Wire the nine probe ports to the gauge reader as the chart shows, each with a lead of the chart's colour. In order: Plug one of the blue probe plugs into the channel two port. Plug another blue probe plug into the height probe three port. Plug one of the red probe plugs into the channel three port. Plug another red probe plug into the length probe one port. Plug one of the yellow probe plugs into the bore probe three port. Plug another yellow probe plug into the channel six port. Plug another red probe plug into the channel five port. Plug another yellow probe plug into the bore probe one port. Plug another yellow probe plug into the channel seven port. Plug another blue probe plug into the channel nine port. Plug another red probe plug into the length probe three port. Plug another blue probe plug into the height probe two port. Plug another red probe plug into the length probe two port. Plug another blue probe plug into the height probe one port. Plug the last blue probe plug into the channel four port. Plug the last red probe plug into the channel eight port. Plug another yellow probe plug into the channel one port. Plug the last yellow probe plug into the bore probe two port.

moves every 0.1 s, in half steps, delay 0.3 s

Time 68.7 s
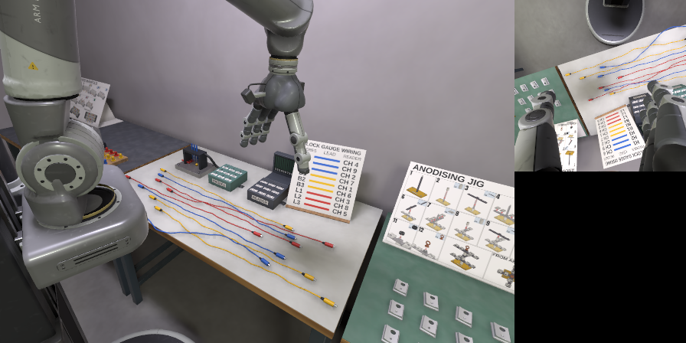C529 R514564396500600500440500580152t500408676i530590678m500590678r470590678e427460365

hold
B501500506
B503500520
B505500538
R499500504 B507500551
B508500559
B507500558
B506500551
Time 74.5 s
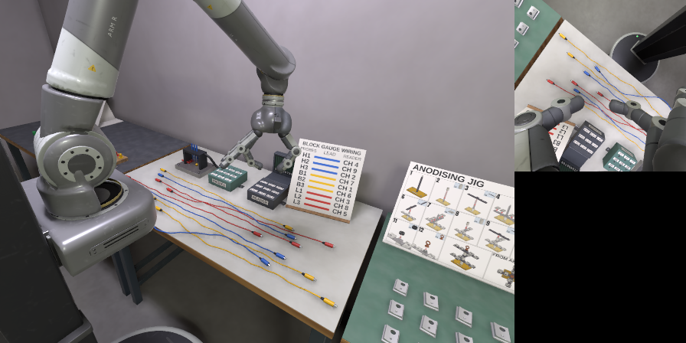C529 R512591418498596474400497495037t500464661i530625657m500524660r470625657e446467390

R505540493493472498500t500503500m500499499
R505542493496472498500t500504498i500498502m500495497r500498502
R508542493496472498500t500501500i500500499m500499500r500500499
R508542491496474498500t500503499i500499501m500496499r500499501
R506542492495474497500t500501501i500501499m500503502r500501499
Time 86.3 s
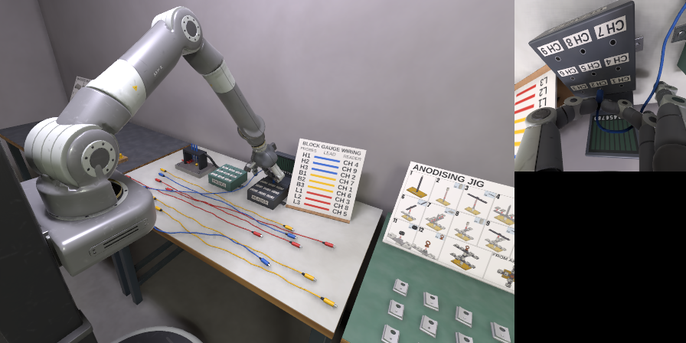C529 R525644499537590523442503581005t500483659i530599675m500511660r470595676e450506442

R500498500483502520500
R500498503481502521500
R503500500480502523500
R503500500480502525500
R503500500480502525500
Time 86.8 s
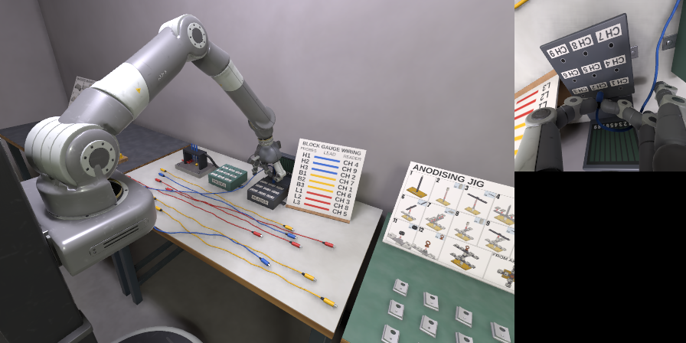C529 R524644499520598508441505581005t500483659i530599675m500511660r470595676e455513444

R503500500480502523500
R500500500480502523500
R502500499481504521500
R500502497488502513500
R499506496
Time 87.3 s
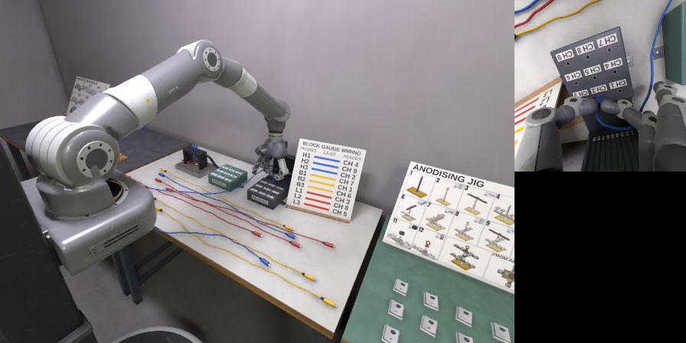C529 R525643499498599489441508581005t500483659i530599675m500511660r470595676e465530446

hold
R497506497498502501500
hold
hold
R497510497t500517489i500500499m500475484
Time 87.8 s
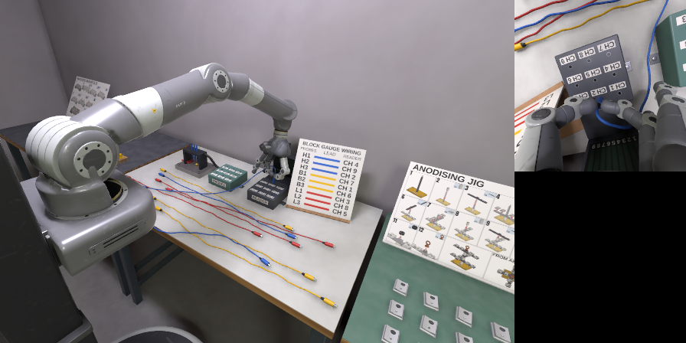C529 R525643499490598482441509580005t500483659i530599675m500511660r470595676e468538446

R497518497t500520487m500471480
R497522497t500520486i500499500m500470479
R497524497i500496501
hold
hold
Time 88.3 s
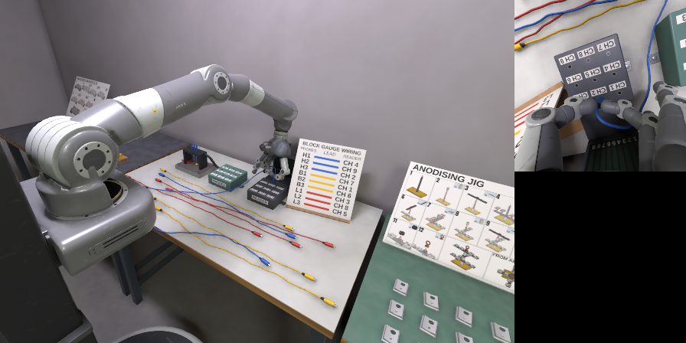C529 R525644500490598482442509581005t500483659i530598675m500511660r470595676e468539446

R500508497
R500504497
R500500497
R500494497
hold
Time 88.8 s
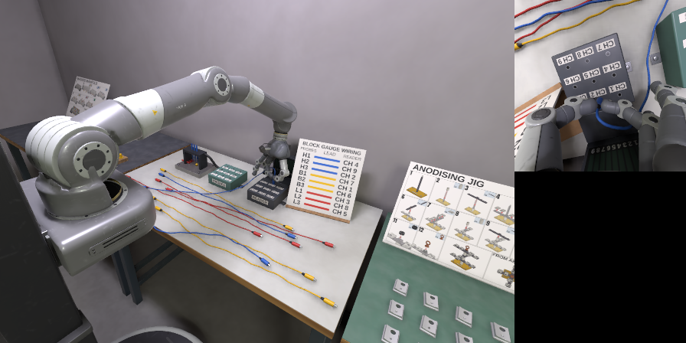C529 R524645499489598482442509581005t500483659i530594676m500511660r470595676e468540446

hold
hold
Rt500518488i500503499m500472480r500503499
R500498497t500509493i500512494m500486490r500513493
Rt500497497i500522488m500503497r500522487
Rt500493499i500521487m500510499r500521487
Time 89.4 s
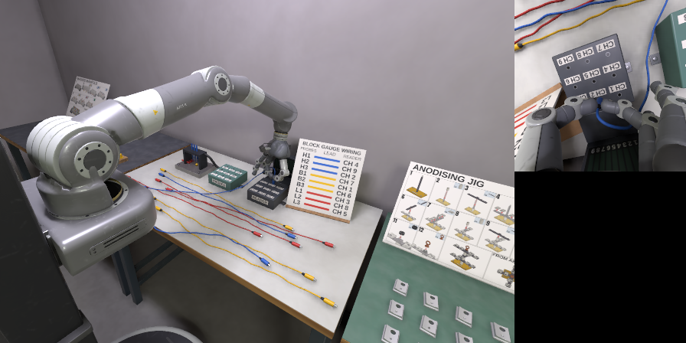C529 R524645499489598482442508581005t500484659i530594676m500511661r470595676e468540446

Rt500492499i500516489m500511500r500515489
R498496501i500511491r500510492
R497478503t500497501m500503501
R496452501t500499500
R483430499500504500500
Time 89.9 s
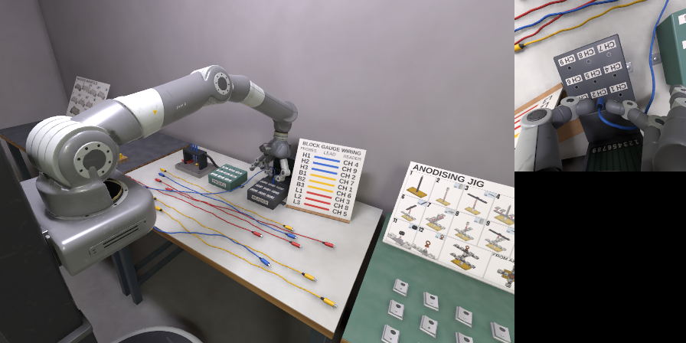C529 R524645499489598482442509581019t500478658i530620661m500520660r470620661e468539446

R463422500501510502500t500501500
R429438500501518502500e448416500
R399460499501522504500
R385474501501522504500
R387480500501520504500
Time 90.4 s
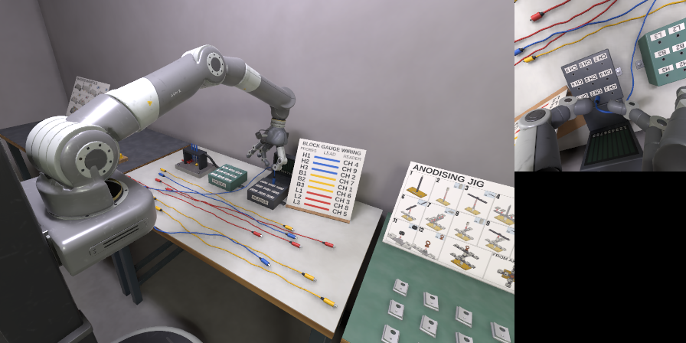C529 R516628499488598484448507585022t500476658i530625657m500522660r470625657e461522445

R382486498501520504500
R381490499501520504500
R381494499503520503500e433454492
R382496501503520503500
R382496501501518504500
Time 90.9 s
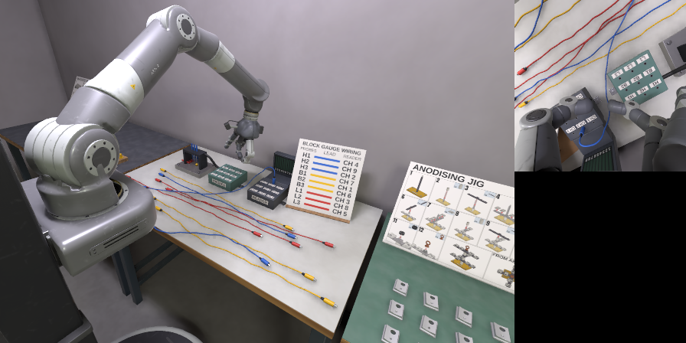C529 R483623500482598489466504594022t500477658i530625657m500522660r470625657e443503443

R382498501501518504500
R384502499501520502500
R382504498501520502500
R381504499503518503500
R382506501504518502500e442480484
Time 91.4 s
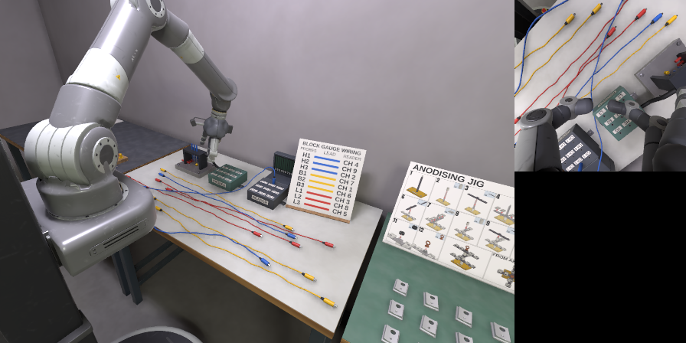C529 R450623500478598495485502599022t500477658i530625657m500522660r470625657e425492439

R382510498504520502500e440484485
R382514498503520503500e444490487
R384518499503518503500e446494489
R387522500504520502500e447498490
R389528500504520502500e448504495
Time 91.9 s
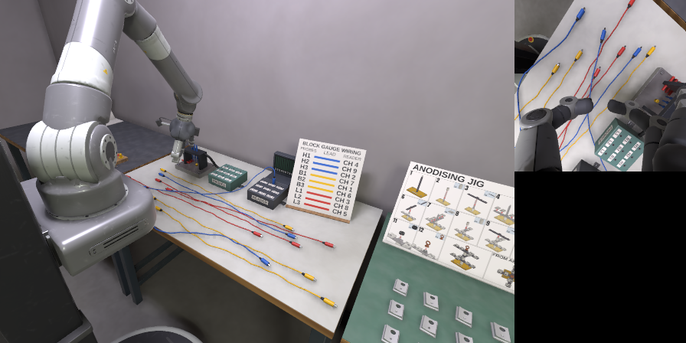C529 R421625500477597502502499600022t500477658i530625657m500522660r470625657e412487435

R399536499504520502500e452512499
R425548498504518502500e464520510
R455554499504514502500
R482550500
R500540500501502502500
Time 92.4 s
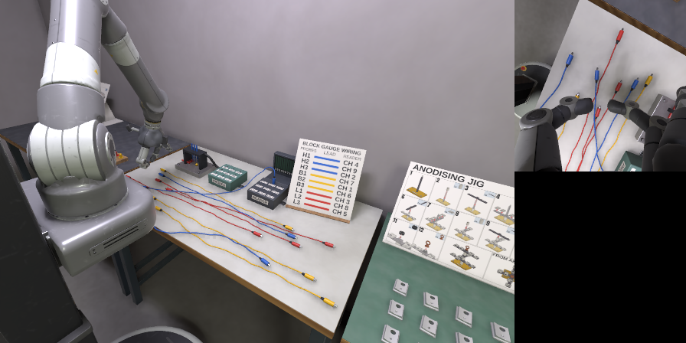C529 R389635501477597510523496597022t500477658i530625657m500522660r470625657e395490435

R503520500
R502506499
hold
hold
hold
